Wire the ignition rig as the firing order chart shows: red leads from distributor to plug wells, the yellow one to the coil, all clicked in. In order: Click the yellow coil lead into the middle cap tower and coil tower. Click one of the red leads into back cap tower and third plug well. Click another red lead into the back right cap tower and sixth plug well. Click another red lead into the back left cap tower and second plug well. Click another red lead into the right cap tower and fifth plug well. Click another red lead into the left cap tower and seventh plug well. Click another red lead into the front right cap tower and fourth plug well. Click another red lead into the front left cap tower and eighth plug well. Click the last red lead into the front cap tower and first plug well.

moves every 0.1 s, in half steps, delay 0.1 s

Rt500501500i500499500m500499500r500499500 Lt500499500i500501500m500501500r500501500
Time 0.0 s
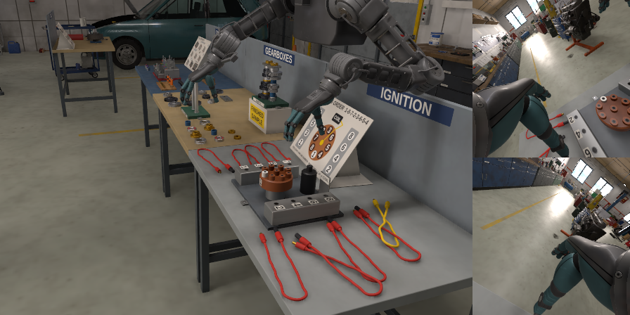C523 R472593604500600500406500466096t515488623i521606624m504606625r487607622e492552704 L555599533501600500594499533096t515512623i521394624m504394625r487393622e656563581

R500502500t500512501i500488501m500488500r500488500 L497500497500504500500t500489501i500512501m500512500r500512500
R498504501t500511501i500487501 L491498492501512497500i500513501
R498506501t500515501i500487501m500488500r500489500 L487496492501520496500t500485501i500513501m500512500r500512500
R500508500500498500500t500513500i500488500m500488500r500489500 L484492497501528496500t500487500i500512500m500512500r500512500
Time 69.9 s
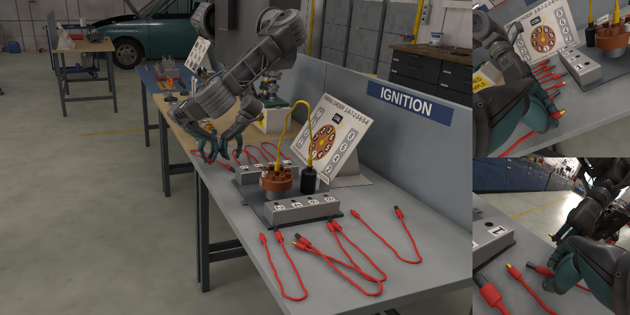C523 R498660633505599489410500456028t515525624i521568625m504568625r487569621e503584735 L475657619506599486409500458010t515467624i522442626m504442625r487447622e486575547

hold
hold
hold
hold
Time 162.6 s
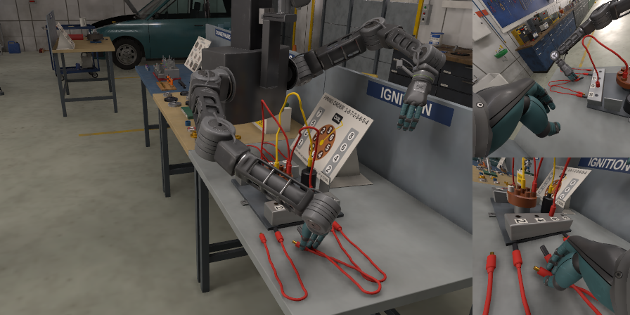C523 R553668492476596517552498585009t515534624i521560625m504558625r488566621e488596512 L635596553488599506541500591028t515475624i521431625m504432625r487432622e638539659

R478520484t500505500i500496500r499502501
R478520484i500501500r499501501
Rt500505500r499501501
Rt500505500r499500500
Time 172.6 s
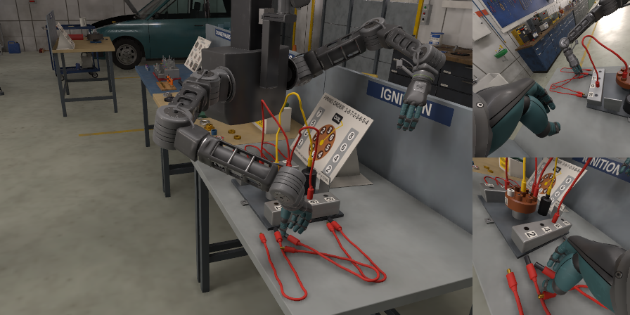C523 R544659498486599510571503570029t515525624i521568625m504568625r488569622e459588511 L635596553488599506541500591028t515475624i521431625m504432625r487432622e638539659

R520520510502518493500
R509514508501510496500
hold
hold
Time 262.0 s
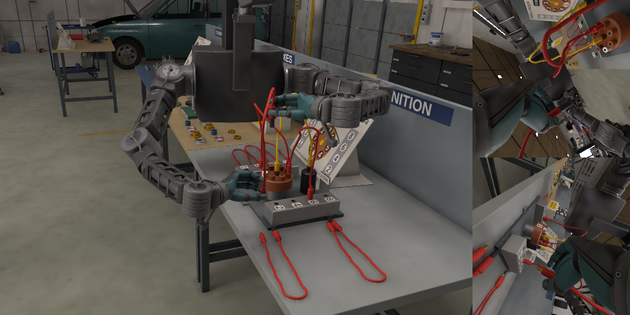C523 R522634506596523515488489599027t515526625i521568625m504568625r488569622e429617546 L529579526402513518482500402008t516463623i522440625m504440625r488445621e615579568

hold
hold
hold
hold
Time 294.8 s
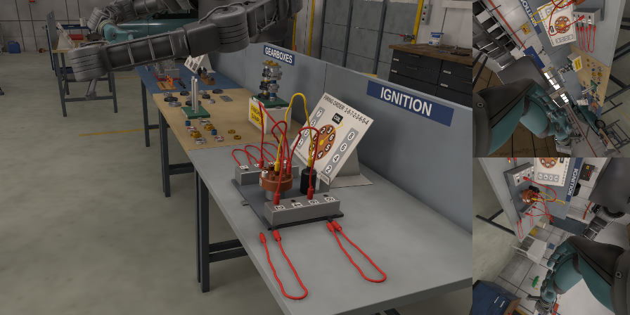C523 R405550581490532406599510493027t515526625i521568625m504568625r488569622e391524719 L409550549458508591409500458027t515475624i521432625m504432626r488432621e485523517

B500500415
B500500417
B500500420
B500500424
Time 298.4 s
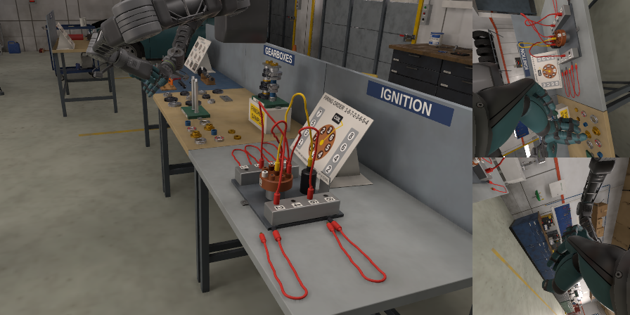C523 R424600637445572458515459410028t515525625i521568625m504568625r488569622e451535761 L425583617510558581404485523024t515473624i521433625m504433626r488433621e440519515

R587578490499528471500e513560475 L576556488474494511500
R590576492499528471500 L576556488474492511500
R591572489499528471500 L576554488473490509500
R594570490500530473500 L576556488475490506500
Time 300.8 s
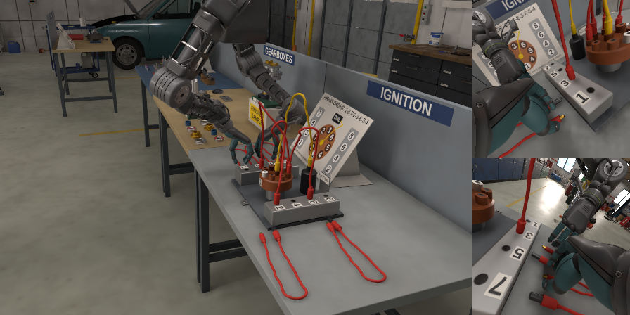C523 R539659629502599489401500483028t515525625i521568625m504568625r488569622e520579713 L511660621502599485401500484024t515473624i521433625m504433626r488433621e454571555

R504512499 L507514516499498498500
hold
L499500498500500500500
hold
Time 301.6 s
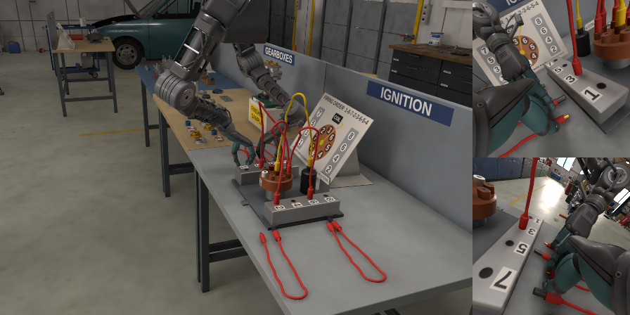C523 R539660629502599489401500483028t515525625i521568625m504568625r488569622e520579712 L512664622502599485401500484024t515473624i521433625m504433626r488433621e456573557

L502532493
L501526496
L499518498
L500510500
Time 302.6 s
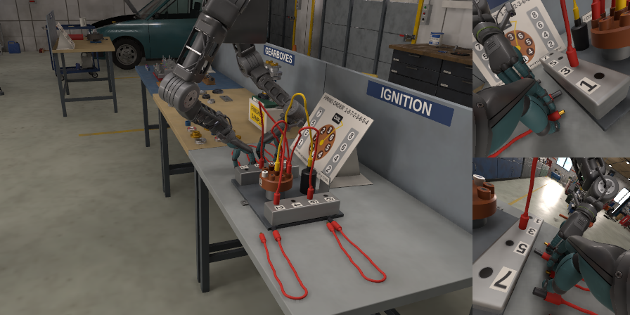C523 R539660629502599489401500483028t515525625i521568625m504568625r488569622e520579712 L512670622503599486401500484023t515472624i521434625m504435625r488434621e458575558

L497508499t500495500i500505500m500504501r500504500e510504499
Lt500495500i500505500m500504501r500504500e510504497
Lt500495500i500505500m500504501r500504500
Lt500500499i500501500r500504500
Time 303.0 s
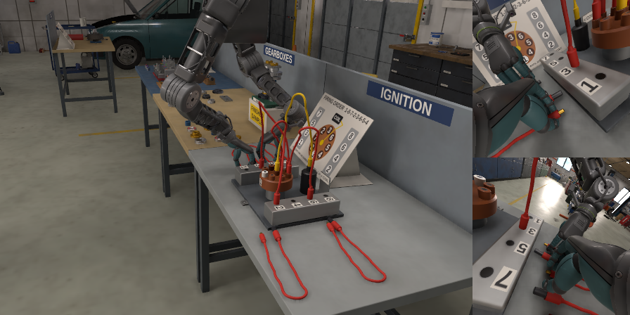C523 R539660629502599489401500483028t515525625i521568625m504568625r488569622e520579712 L513670622503599486401501484013t515468625i521439626m505439625r488439621e460575558

Lt500496499i500503499m499499500r500506500
Lt501487496i499507497m500501499
L493504498t502478493i499512496m500503499
L493496498t502476491i499514495m500506498e506502492
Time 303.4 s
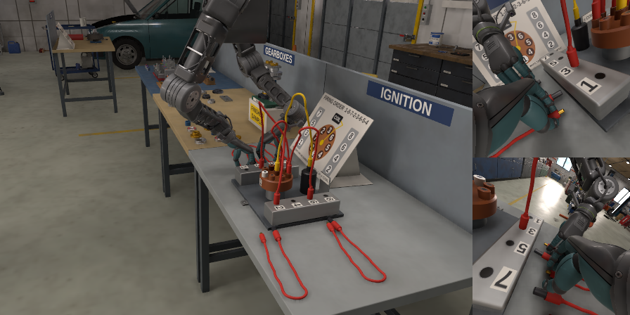C523 R539660629502599489401500483028t515525625i521568625m504568625r488569622e520579712 L513670622503599486401500484011t515466624i521440625m504439624r487444622e460575558

L495492497e509502489
L499492498m500506498
hold
hold
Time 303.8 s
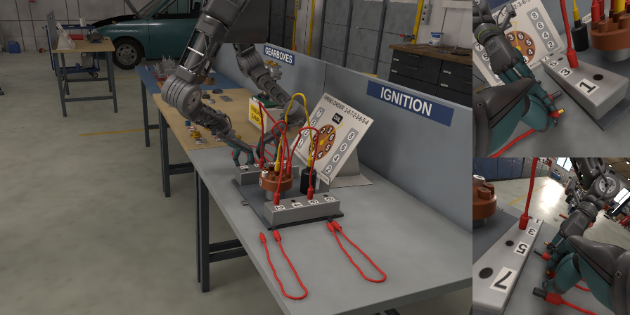C523 R539660629502599489401500483028t515525625i521568625m504568625r488569622e520579712 L512669621502599486401500484010t515465624i521439626m504439625r487444622e461575556

hold
R493498498 L492472501
R480494498 L479448501
R452490495498500501500 L453440498498500501500
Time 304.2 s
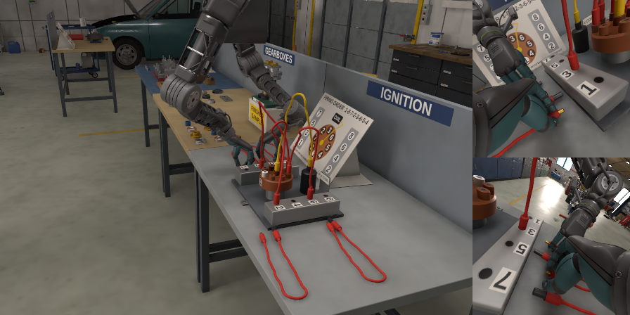C523 R538660629502599489401500483028t515525625i521568625m504568625r488569622e519579713 L510664622502599486401500484010t515465624i521439626m504439625r487444622e458574554

R432488491 L432452493
R431500489500500500500e464510512 L431476489
R446512488e470510497 L446498484
R470512491 L473506490
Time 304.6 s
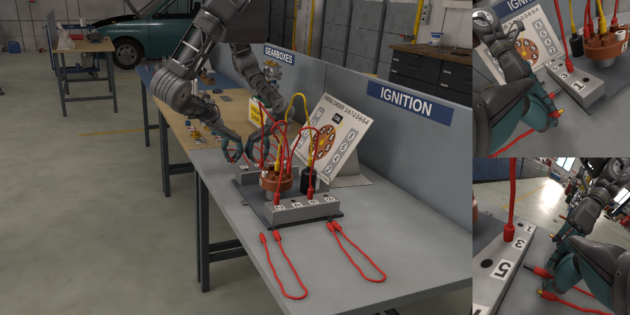C523 R525660627502599488401500483028t515525625i521568625m504568625r488569622e513580715 L498658619502599485401499484010t515465624i521439626m504439625r487444622e453569550

L491504497502500499500
L500502500
hold
hold
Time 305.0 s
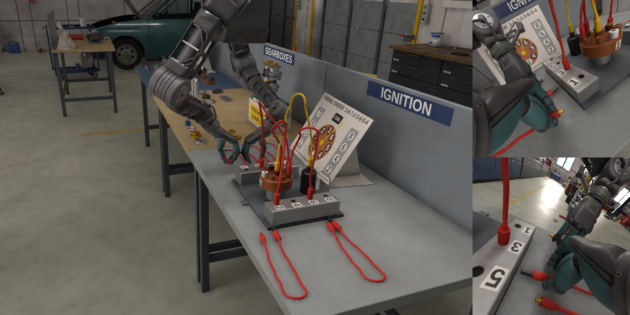C523 R524660627502599488401500483028t515525625i521568625m504568625r488569622e512581715 L497658619502599486401500484010t515465624i521439626m504439625r487444622e453569549

R499510498498490501500
R496518495497480499500
R494524496496472499500
R494524494495474497500
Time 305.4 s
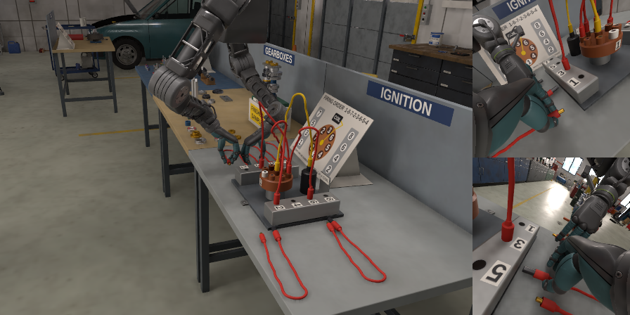C523 R523663626504599487404500472028t515525625i521568625m504568625r488569622e509581716 L497658619502599486401500484010t515465624i521439626m504439625r487444622e453569549

R498528494497484499500
R501530496
R503526495
R501518497
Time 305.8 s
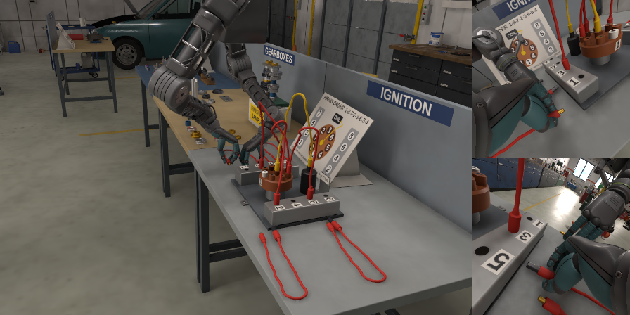C523 R523669624505599486406500465028t515525625i521568625m504567625r488569622e507582714 L497658619502599486401500484010t515465624i521439626m504439625r487444622e453569549

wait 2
Rm501502501
Rm501503502
hold
R501506502t500506500i500495500m500497501r500495500
R501508502
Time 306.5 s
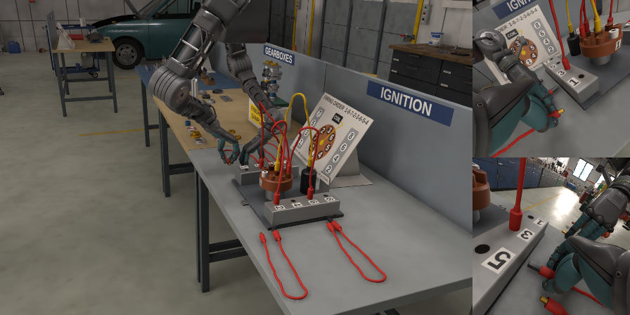C523 R523669624505599486406500465027t515525625i521568625m504567624r488569622e507582714 L497658619502599486401500484010t515465624i521439626m504439625r487444622e453569549

Ri500495500r500495500
Rt500505500i500495500m500497501r500495500
Rt500505500i500495500m500497501r500495500
Rt501506500i500495500m500497501r500495500
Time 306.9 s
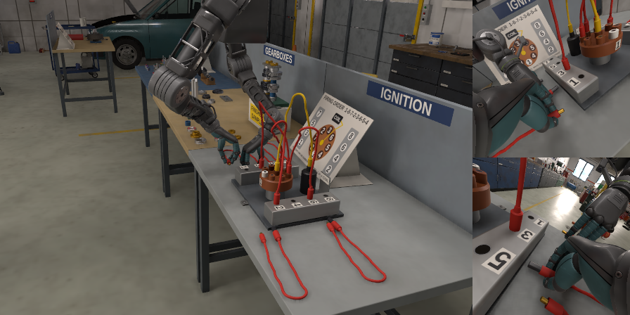C523 R523669624505599486406500465018t514530625i522562626m504563624r488562622e507582714 L497658619502599486401500484010t515465624i521439626m504439625r487444622e453569549

Rt501501500i499500500m500497501r500495500
Rt501507498i499496499m500501500
Rt502516495i499492497m500498499
Rt503525491i499486495m500495498r500498500
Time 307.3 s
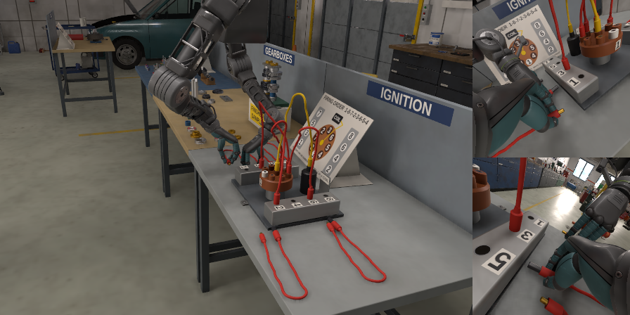C523 R523669624505599486406500465015t515532625i521560626m504562624r488557622e507582714 L497658619502599486401500484010t515465624i521439626m504439625r487444622e453569549

Rt503526490i499485494
hold
Ri500485495m500495499
R501506504499500498500
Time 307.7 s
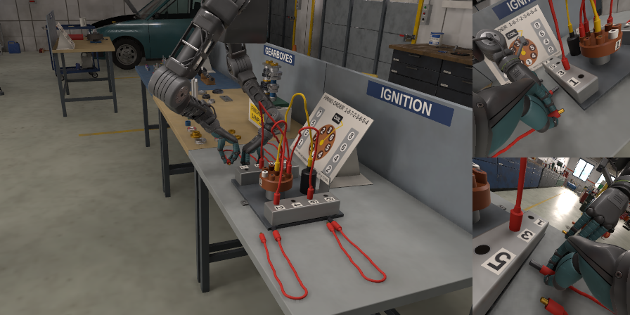C523 R523669624505599486406499465009t515535624i520560625m504560624r488556621e507582714 L497658619502599486401500484010t515465624i521439626m504439625r487444622e453569549

hold
hold
R501500508499498503500 L498496501
R497490516498496507500 L495490504501500497500
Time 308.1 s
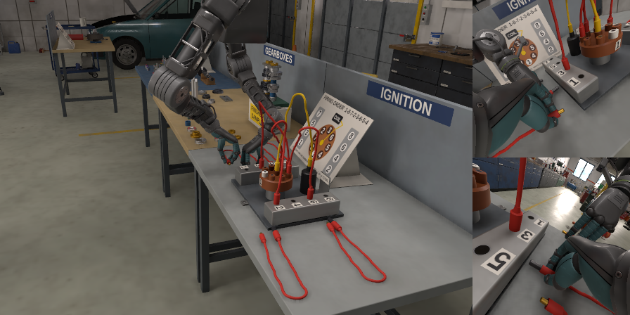C523 R523669624505599486406500465009t515535624i521559626m504560624r488556622e507582714 L497658619502599486401500484010t515465624i521439626m504439625r487444622e453568549

R492478520498492513500 L490484503503500495500
R491470518497488522500t502519494i499488496m500497499 L490482501504500494500
R494468515495484529500t501516495i499489496r500498499e489498516 L490482495506500494500
R499468515494484533500t501517494e489500510 L493484492508500491500
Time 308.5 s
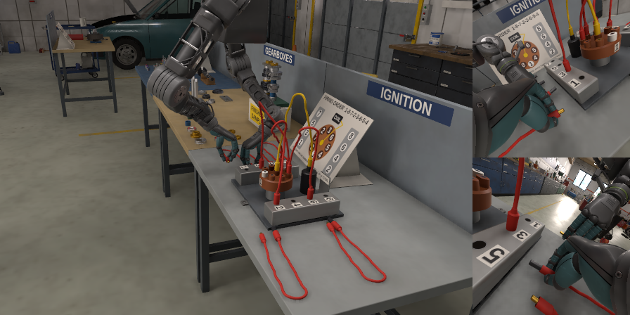C523 R521665628494599484410488459009t515536624i521560626m504560625r488557622e505581718 L495655619505599488401503484010t515465624i521439626m504439625r487444622e452567547

R498470513495482535500t501516494r500497499 L492484488508500491500
R501472510495482535500 L496484487508500491500
R505474509497482535500 L499486484510500491500
R506476506497482537500 L498488482510502491500
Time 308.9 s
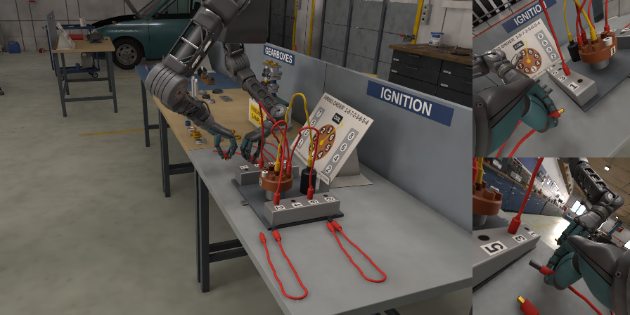C523 R520658630473594478421466449010t515535624i521560626m504560625r487556622e504581719 L494652617511599493402510484010t515465624i521439626m504439625r487444622e452565542

R506476504497482537500 L499488477510502491500
R505478503497484537500 L501488477511502490500
R507480502497484537500 L503488476512502492500
R510480499500484538500 L502488474512502492500
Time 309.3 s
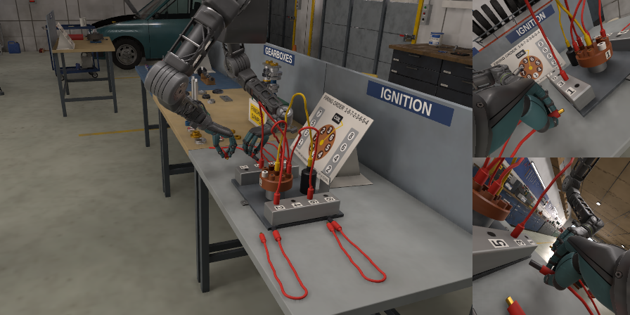C523 R521653631453584472439447441010t515535624i521559626m504560625r487556622e505582718 L494649613518598501403518486010t515465624i521439626m504439625r487444622e453562535

R511480501500484538500 L502490474512504492500
R510480499500484538500 L503490470512504492500
R510480499500486538500 L505490469514504491500
R511482496502486537500e515500489 L507488468516504491500
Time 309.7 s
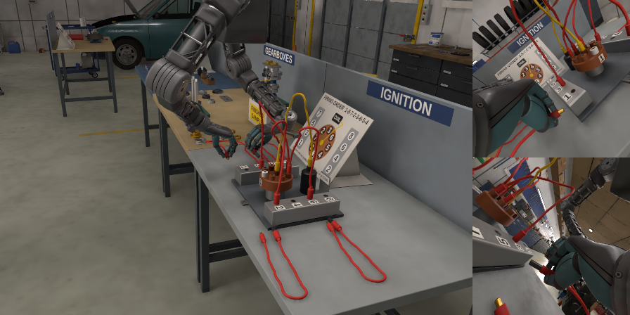C523 R522649630436569466462433436010t515535624i521560626m504560625r487556622e506582714 L495647608523597509403524490010t515464624i521439626m504439625r487444622e456559528

R513482496504486537500e516498491 L508490468516504491500
R513482496504486537500e511500490 L510490467516504493500
R512482492504486539500e514498491 L509490463518506492500
R514484491504486539500e512500492 L510490461520508491500
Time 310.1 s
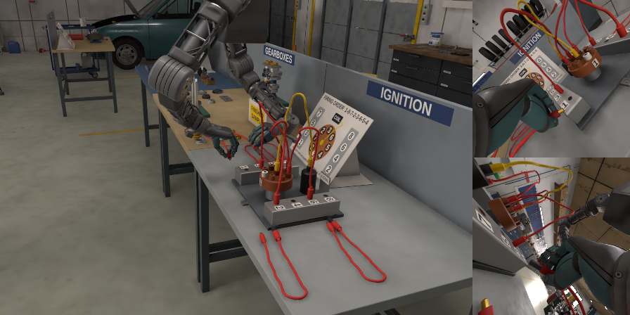C523 R524644629424551460487428432010t515535624i521560626m504560625r487556622e509582713 L497645602529594520405530496010t515464624i521439626m504439625r487444622e459556521

R516484493506486538500e507500489 L512492460520508491500
R514484491506486538500 L514492460521508493500
R513484489508486537500 L513490456523510493500
R515484487510488537500 L517490455525512492500
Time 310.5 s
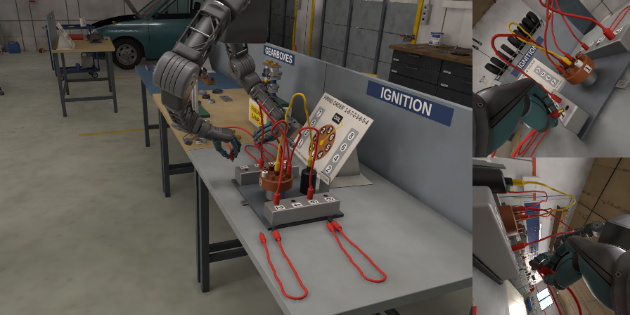C523 R527640627417531454513431429010t515535624i521560626m504560625r487556622e509582711 L500642594535588531407535507010t515464624i521439626m504439625r487445621e464551515

R517484486512488536500 L518492452527512491500
R518484486512486536500 L520492451529514491500
R520484485514486535500 L521490449531516492500
R520484483515486533500 L524490450532518494500
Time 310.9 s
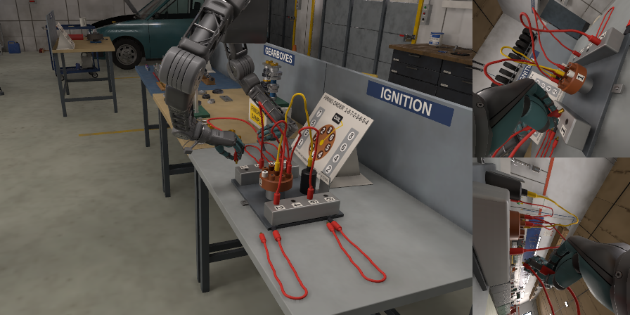C523 R530636624415514448536443426010t515535624i521560626m504560625r487556622e507583710 L504640585544578544410538522010t515464624i521439626m504439625r487445621e469548509

R519486481516486530500 L529492446534518493500
R519488481518486528500 L529492448533520491500
R519488481519488525500 L528492451534520493500
R518488479518488524500 L529492455534522493500
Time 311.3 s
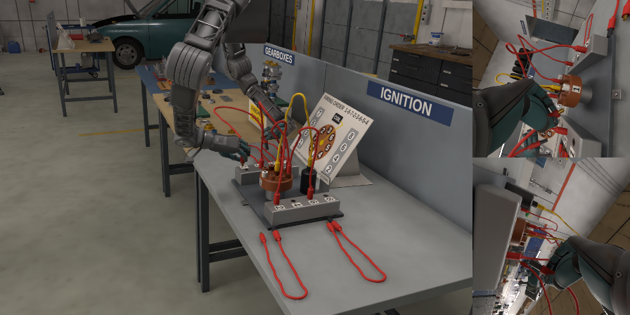C523 R535632620419502441554463424010t515535624i521560626m504560625r487556622e505583712 L510637573554563556417533544010t515464624i521439626m504439625r487445621e473545506

R518492479519486519500 L532492456534522493500
R517494480518486517500 L533492460534524493500
R517494480519488513500t501518494i499488496 L534492464532524496500
R515496480518488511500t501517494 L537494465532524496500
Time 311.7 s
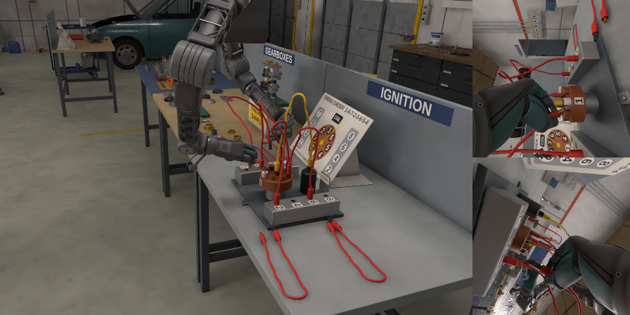C523 R538631616424500435564479426010t515535624i521560626m504560625r487556622e503583715 L517635566565548559425525561010t515464624i521439626m504439625r487445621e475544504

R515500480520488508500 L538494467532524494500e500500500
R512502479519488506500 L541492470530526494500e498502501
R512504477518488503500 L543492476530526496500e501502502
R510508480518486503500 L548490480530526496500
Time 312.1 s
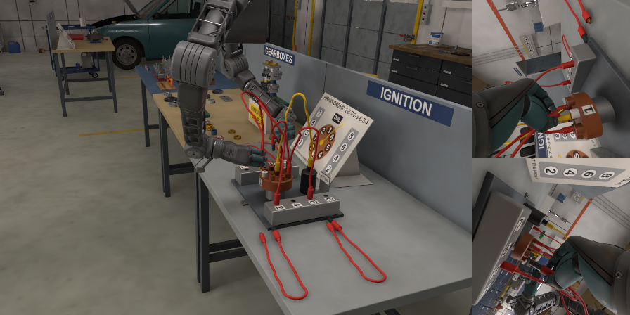C523 R541631611429505429570492429010t515535624i521560626m504560625r487556622e502582717 L525633559576533556438512577010t515464624i521439626m504439625r487444622e476544504

R508512480515488501500 L552490485528526495500
R506518481513492500500 L552492491526524496500
R504518480 L552490498520520496500
R503522482504498499500 L549490503512512498500
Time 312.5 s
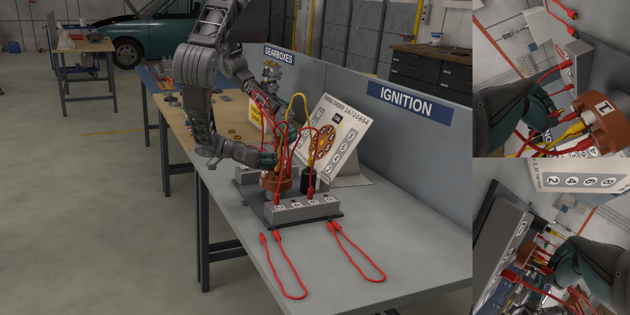C523 R543634607434511425575500434010t515535624i521560626m504560625r487556622e502582716 L536631556586520548452497588010t515464624i521439626m504439625r487445621e477545505

R500518487 L537492505506506500500
L520496502
hold
hold
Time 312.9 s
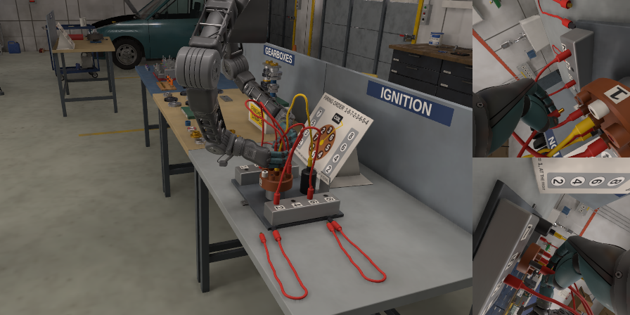C523 R543637605435512425575500434010t515535624i521560626m504560625r487556622e502583713 L542629557588518545456494589010t516464624i521439626m504439625r487445621e478546505

L500500500
R500500500
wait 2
R503508501501500502500 L500512500503500501500
R503518501503500503500 L500522500
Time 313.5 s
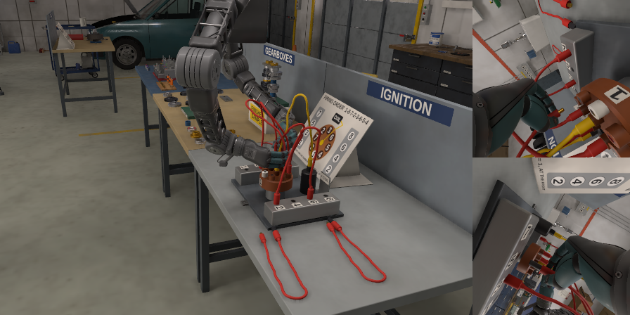C523 R543637605435512425575500434010t515535624i520560626m504560625r487556622e502583713 L542630557588518545455494589010t516464624i521439626m504439625r487445621e478546505

R504524501504498505500 L500530500504500501500
R503522501504498505500 L502528499
R503518501 L502522499
R503512501 L502514499501500502500
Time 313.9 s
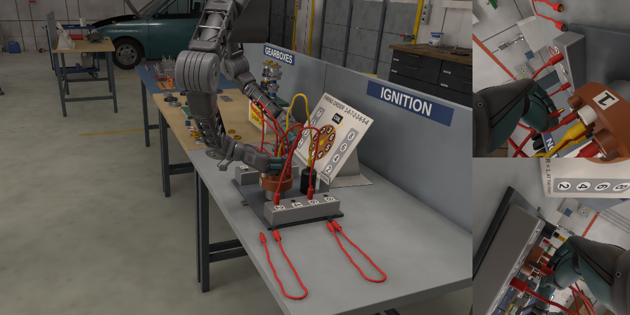C523 R544641605435512425576504435011t515535624i521560626m504560625r487556622e503583711 L542635557587517545455492589010t516464624i521439626m504439625r487445621e478550508

L500506500
hold
hold
R500500500
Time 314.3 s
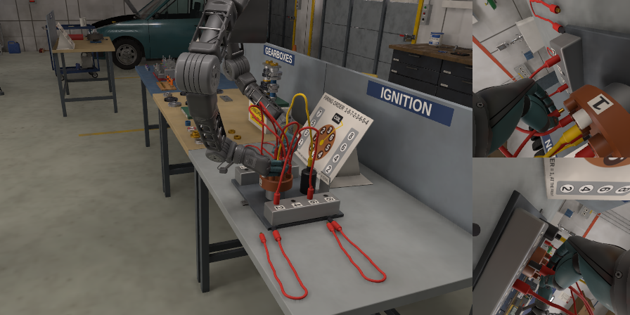C523 R544642605435512425576504435013t515533625i521561626m504561625r487556622e503583711 L542636557587518546455491589010t516464624i521439626m504439625r487445621e478550508

hold
hold
hold
hold
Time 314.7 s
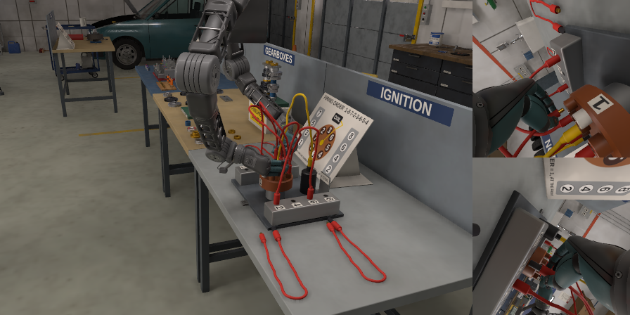C523 R544642605435512425576504435013t515533625i521561626m504561625r487556622e503583711 L542636557587518546455491589010t516464624i521439626m504439625r487445621e478550508

R496504495 L500504500
R491506492 L500510500
R491510492 L500512500
R497510499 L500510500
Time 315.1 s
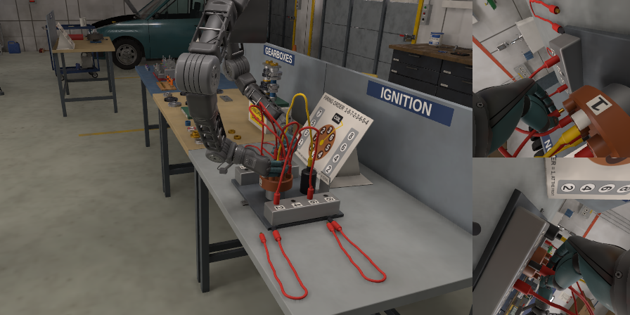C523 R543643604435512425576504435013t515533625i521561626m504561625r487556622e503583709 L542638557587518545455491589010t516464624i521439626m504439625r487445621e477551508

R501510502 L500510500
R501510502 L500512500
Rt502522493i500486495m500495498 L498512501
Rt503524492i500484495m501494498
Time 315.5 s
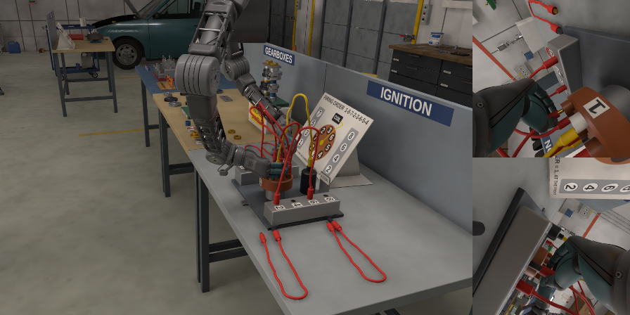C523 R543644604435511425576504435014t514533625i520561626m504561625r487556622e503583708 L542638556587517545455492589010t513464624i521439626m504439625r487444622e477551509

Rt504526490i500483494
R497508505
Rm500493497
R497502505 L497504503
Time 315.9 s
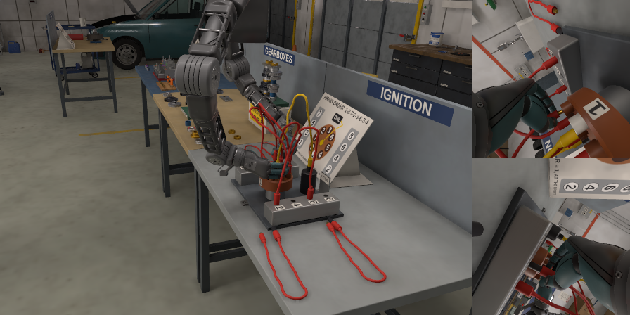C523 R543644604435511425576503435013t514533625i521560626m504561625r487557623e503584708 L542638556587517545455492589010t513464624i520440626m504439625r487443622e477552509

R497492505 L497492503
R497488505 L499488504
R499488503t503523492i499485495m500494498 L501490502
Rt502520494i499487496m500495499
